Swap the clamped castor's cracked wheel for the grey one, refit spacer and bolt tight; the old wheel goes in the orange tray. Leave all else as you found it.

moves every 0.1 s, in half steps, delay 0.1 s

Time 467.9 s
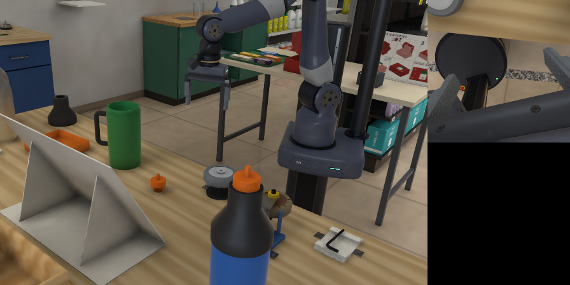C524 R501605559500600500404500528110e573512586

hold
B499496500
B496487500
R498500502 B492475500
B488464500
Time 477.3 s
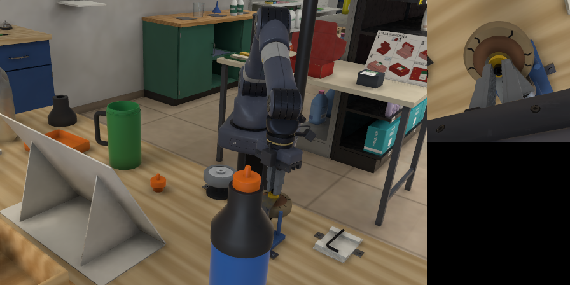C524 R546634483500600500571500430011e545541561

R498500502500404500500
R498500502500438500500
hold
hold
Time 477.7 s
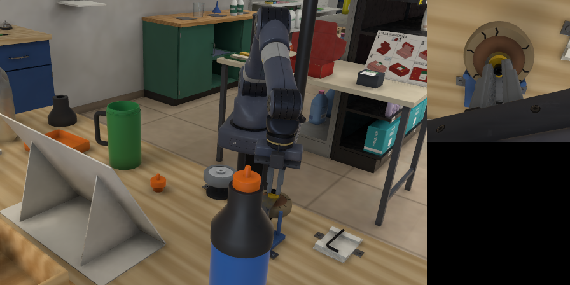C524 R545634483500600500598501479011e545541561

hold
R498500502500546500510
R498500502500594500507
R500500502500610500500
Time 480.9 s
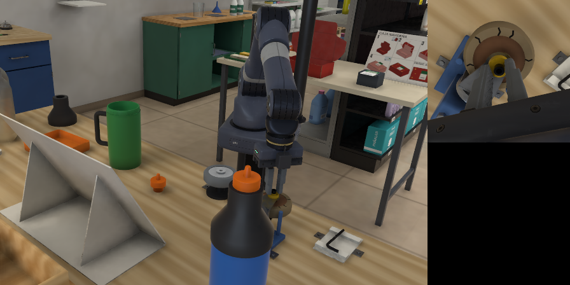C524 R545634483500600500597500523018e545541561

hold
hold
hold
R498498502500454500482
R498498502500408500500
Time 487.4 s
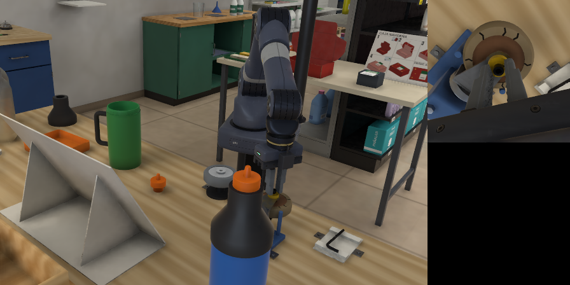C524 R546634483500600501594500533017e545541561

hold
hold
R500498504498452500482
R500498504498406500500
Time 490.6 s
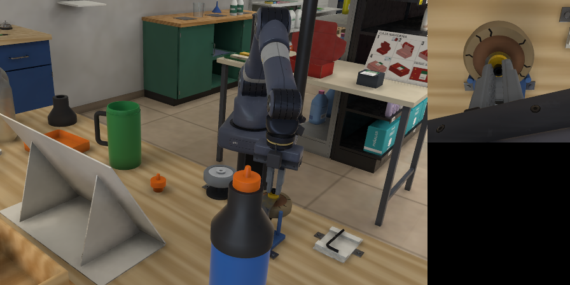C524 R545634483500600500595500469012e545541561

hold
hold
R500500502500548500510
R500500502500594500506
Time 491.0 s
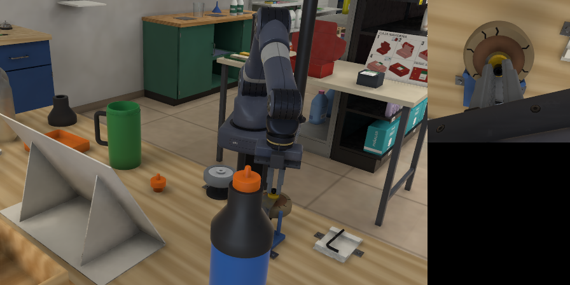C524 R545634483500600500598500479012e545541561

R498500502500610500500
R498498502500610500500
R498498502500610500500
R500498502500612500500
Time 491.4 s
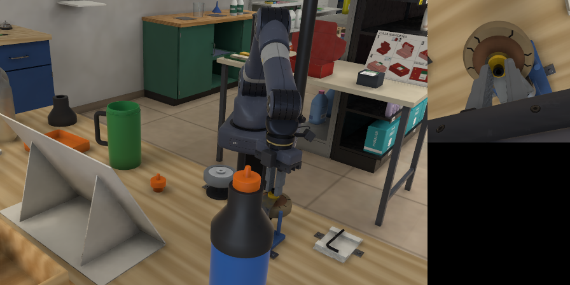C524 R545634483500600501557500418018e545541561

R498498504500610500500
R498496504500610500500
R498496502500610502500
R500498502500610502500
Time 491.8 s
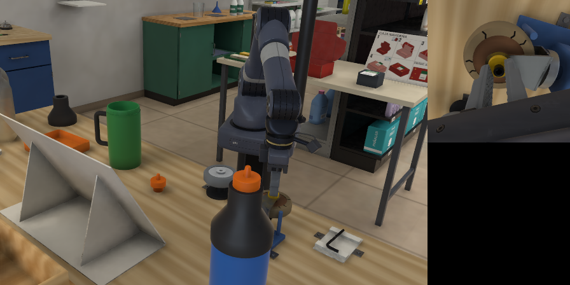C524 R545634483500600500477500403018e545541561

R500500502500612500500
R500498502500610500500
R498498502500610500500
R498498502500610500500
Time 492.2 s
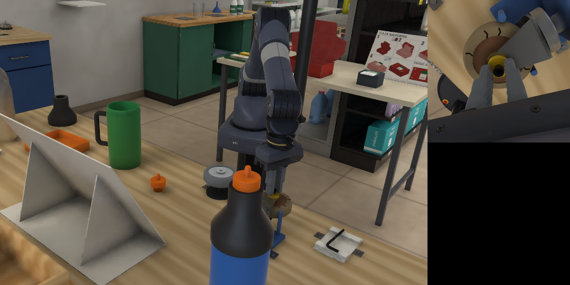C524 R545634483500600500413500452018e545541561

R498498502500612500500
R500498502500610500500
R500498502500610500500
R500498502500610500500
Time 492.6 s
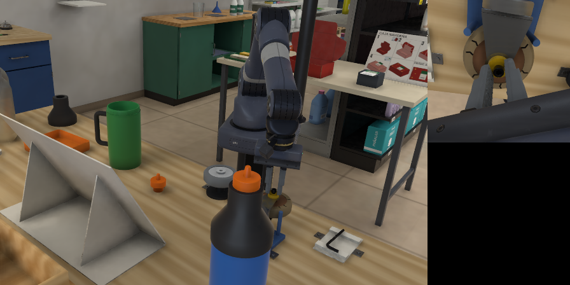C524 R545634483500600501406500533018e545541561

R498498504500610500500
R498498504498610500500
R498498502498610500500
R500498502500612500500
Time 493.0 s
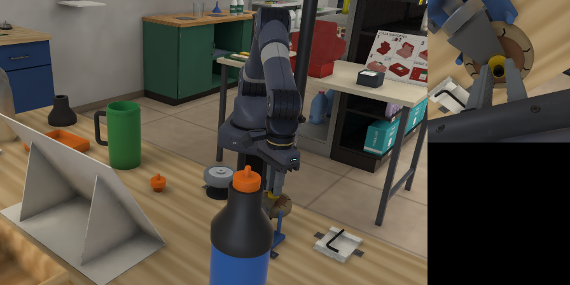C524 R545634483500600500460500592018e545541561

R500498502500612500500
R500498502500612500500
R498498502500610500500
R498498502500610500500
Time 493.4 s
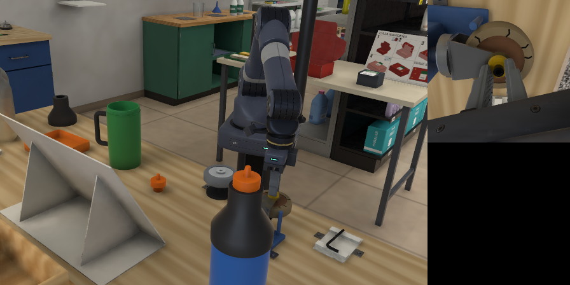C524 R546634483500600500542500591018e545541561

R498498502500610500500
R500498502500604500500
R500498502500564500500
hold
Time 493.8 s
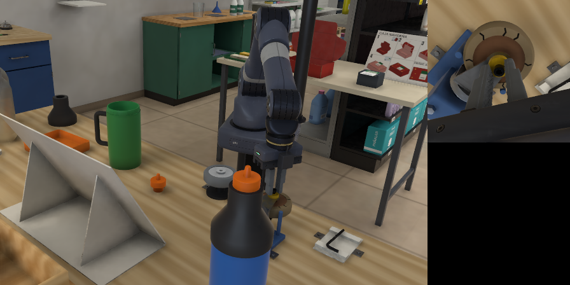C524 R545634483500600500595500532018e545541561

hold
hold
R498498502500454500482
R498498502500408500500
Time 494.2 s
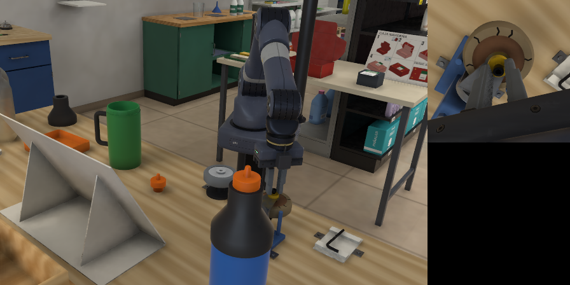C524 R546634483500600500597500523018e545541561

R498498502500390500500
R498498502498390500500
R498498502498388500500
R498498502500390500500
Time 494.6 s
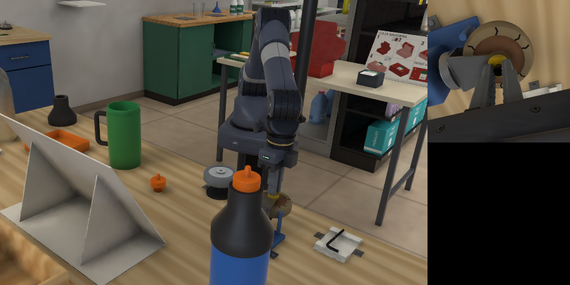C524 R546634483500600500555500583011e545541561

R498498502500388500500
R498498502500390500500
R498498502500390500500
R498498502500388500500
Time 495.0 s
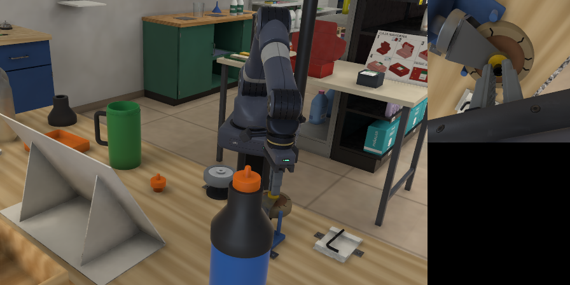C524 R546634483500600500476500597011e545541561

R498498502500390500500
R498498502500390500500
R498498500500390498500
R498498500500390498500
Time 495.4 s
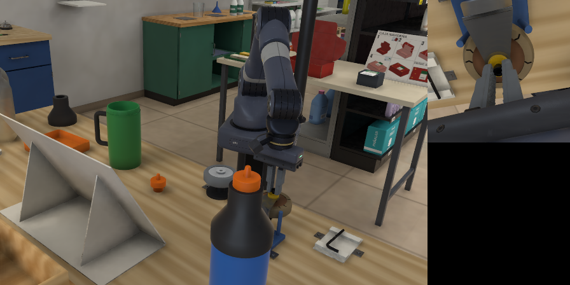C524 R546634483500600500412500547011e545541561

R498498500498390500500
R498498500498388500500
R498500500500388500500
R500500500500390500500
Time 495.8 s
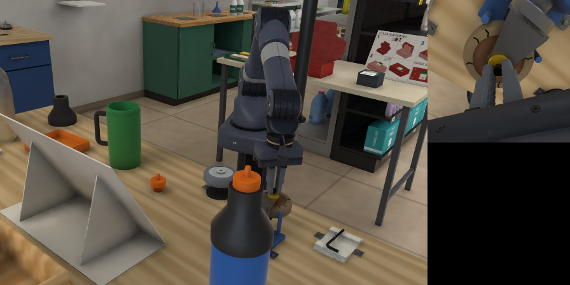C524 R545634483500600500406500466011e545541561

R500500500498390500500
R500500502498388498500
R500500502500390498500
R500500502500390500500
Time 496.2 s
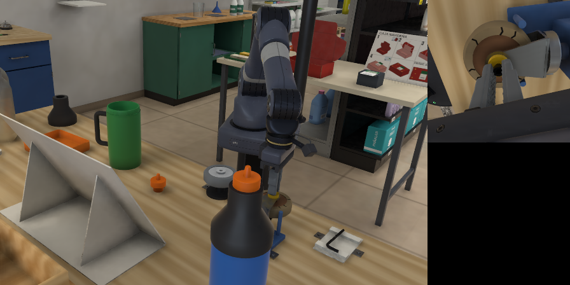C524 R545634483500600500462500408011e545541561

R500500502500390500500
R500500502500390500500
R500500502500388500500
R500500502500390500500
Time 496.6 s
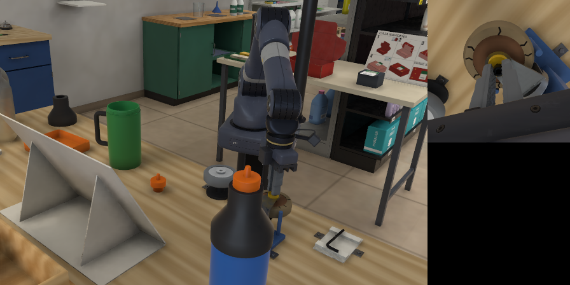C524 R545634483500600500543501410011e545541561

R500500502500390498500
R500500502500396498500
R500500502500436500500
R500500502498478500500
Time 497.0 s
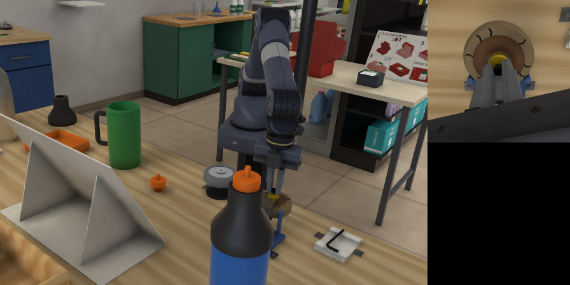C524 R545634483500600501595500469011e545541561

hold
hold
R498500504500544500510
R498500504500588500507
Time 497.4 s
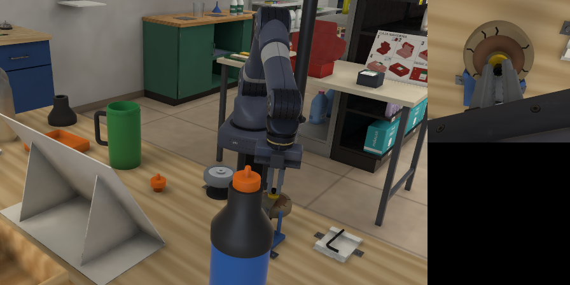C524 R545634483500600500598500479011e545541561

R500498502500604500500
R500498500500604500500
R500498502500604500500
R498498502500604500500
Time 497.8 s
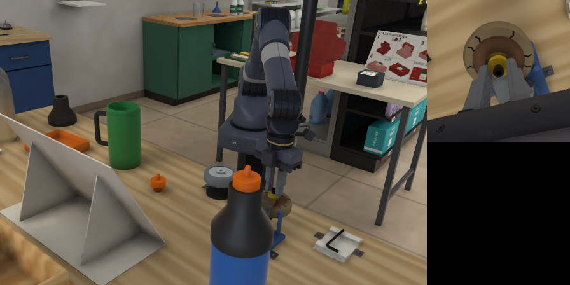C524 R546634483500600500560501420021e545541561

R498498502500604500500
R498498502500604500500
R498498504500604500500
R500498504500604500500
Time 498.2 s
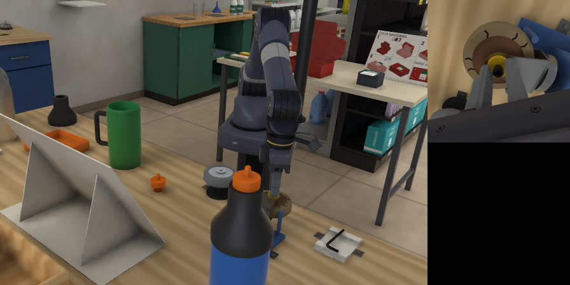C524 R545634483500600500487500401018e545541561

R500498502500604500500
R500498502500604500500
R498498502500604500500
R498498502500604500500
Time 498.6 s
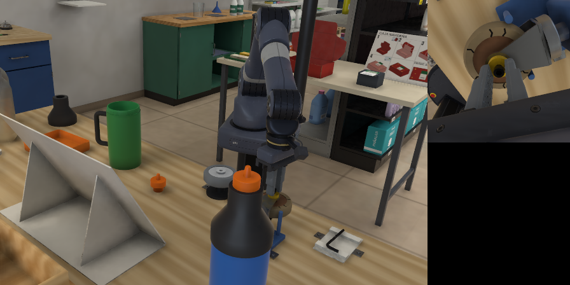C524 R546634483500600500421500439018e545541561

R498498502500604500500
R500498502500606500500
R500498502500604500500
R498498502500604500500
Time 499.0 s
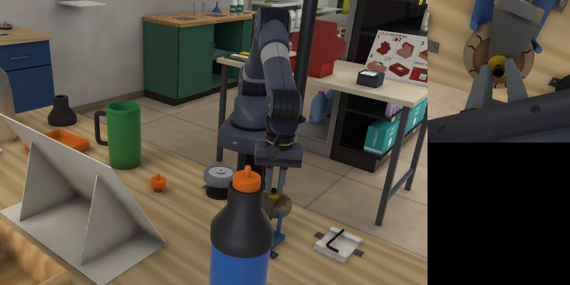C524 R545634483500600500401500514018e545541561

R498498502500604500500
R498498502500604500500
R500498502500604500500
R500498502500604500500
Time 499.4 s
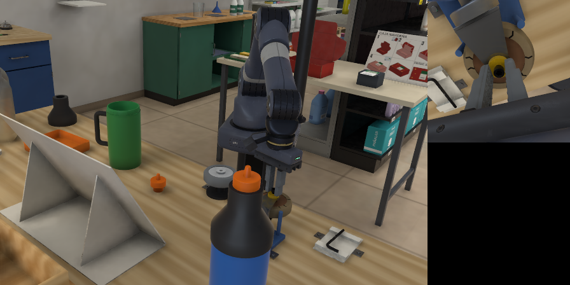C524 R545634483500600500439500579018e545541561

R500498504500604500500
R498498504500604500500
R498498502500604500500
R498498502500604500500
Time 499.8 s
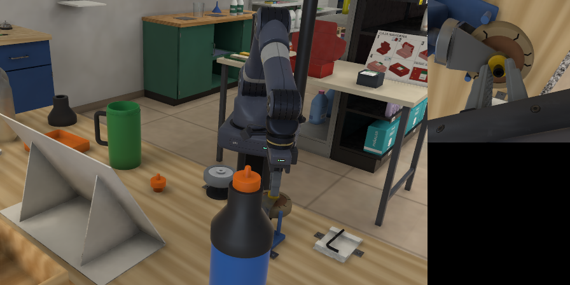C524 R545634483500600500513500599018e545541561

R500498502500602500500
R500498502500598500500
R500498502500562500500
R498498502
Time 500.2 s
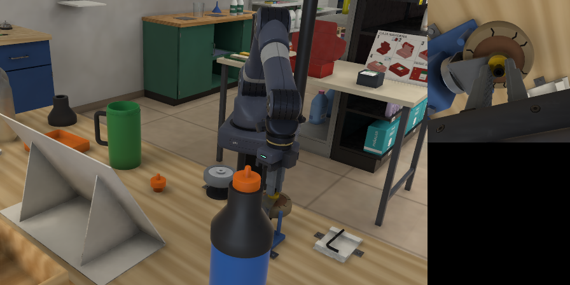C524 R546634483500600500578500563018e545541561

hold
hold
R498498502500454500482
R500496502500410500500
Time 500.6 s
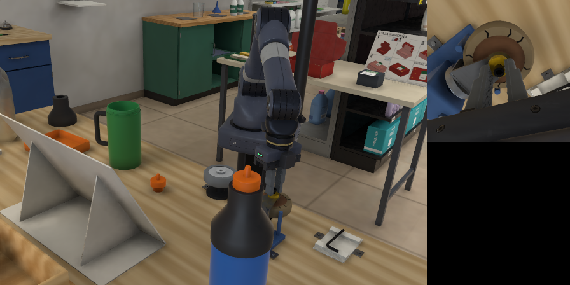C524 R545634483500600500584500555018e545541561

R500496502498392500500
R498496502498390500500
R498496502500390500500
R498496502500394500500
